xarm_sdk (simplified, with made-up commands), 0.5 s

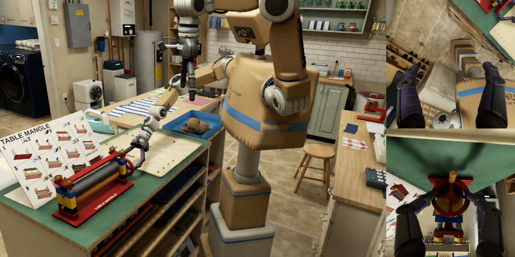R 533 -139 69, 49 61 -62, -78 63 0, 63, tips 0 -39 146, 0 40 146. L 339 229 521, 0 0 -100, 0 -100 0, 126, tips 0 75 146, 0 -74 147. Base. Camera 494 1025 725, -20 -90 -38, -98 20 4
right.set_servo_cartesian([532.9, -139.3, 69.2, 179.7, 51.6, -129.3])
right.set_gripper_position(423)
right.move_thumb(0.0, -39.3, 145.6)
right.move_index(0.0, 40.0, 145.8)
left.set_servo_cartesian([338.7, 229.4, 520.8, -180.0, 0.1, 0.0])
left.set_gripper_position(850)
left.move_thumb(0.0, 74.6, 146.0)
left.move_index(0.0, -74.0, 146.6)
base.move(0.0, 0.0, 0.0)

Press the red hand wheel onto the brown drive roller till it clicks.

right.set_servo_cartesian([530.9, -141.9, 70.2, 179.9, 52.3, -129.7])
right.set_gripper_position(768)
right.move_thumb(0.0, -64.0, 144.9)
right.move_index(0.0, 65.7, 146.2)
left.set_servo_cartesian([342.3, 231.6, 519.8, -180.1, 0.2, 0.0])
base.move(0.3, 0.2, 0.1)
